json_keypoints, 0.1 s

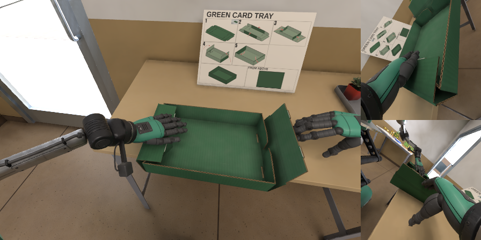R 456 -281 883, 0 48 -88, 0 88 48, 96, tips 15 -14 122, 21 109 123, 4 106 125, -13 107 121, -28 105 102. L 440 154 813, 25 1 -97, -60 78 -15, 28, tips 49 -105 74, 27 -144 97, 4 -153 102, -19 -145 97, -40 -123 84. Base. Head 10 40. Camera 142 14 1281, 66 14 -74, 18 -98 -3
{"right": {"points": [455.8, -338.4, 988.3, 455.4, -331.7, 855.1, 455.8, -230.0, 910.8], "thumb": [14.7, -13.8, 122.4], "index": [20.7, 108.7, 123.0], "middle": [4.2, 106.1, 125.3], "ring": [-12.5, 107.3, 121.1], "little": [-28.4, 105.0, 101.8]}, "left": {"points": [410.0, 152.2, 929.2, 425.9, 172.5, 809.6, 454.9, 134.7, 816.7], "thumb": [49.4, -105.3, 74.4], "index": [26.8, -143.6, 96.8], "middle": [4.2, -153.4, 102.0], "ring": [-18.6, -144.9, 97.2], "little": [-40.4, -123.1, 84.5]}, "base": [0.0, 0.0, 0.000], "head": [0.179, 0.700]}

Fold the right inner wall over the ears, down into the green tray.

{"right": {"points": [456.8, -319.5, 990.7, 456.1, -304.6, 858.2, 456.6, -206.5, 920.1], "thumb": [14.8, -8.8, 124.4], "index": [20.7, 101.7, 125.0], "middle": [4.2, 101.1, 125.3], "ring": [-12.6, 103.3, 121.1], "little": [-28.4, 102.0, 103.8]}, "left": {"points": [408.1, 154.2, 918.6, 423.4, 177.7, 799.2, 453.5, 138.0, 805.8], "thumb": [52.0, -103.2, 76.5], "index": [26.4, -143.1, 96.7], "middle": [3.9, -153.0, 102.2], "ring": [-18.6, -144.9, 98.2], "little": [-39.3, -122.0, 86.1]}, "base": [-0.1, 0.0, 0.000], "head": [0.178, 0.698]}
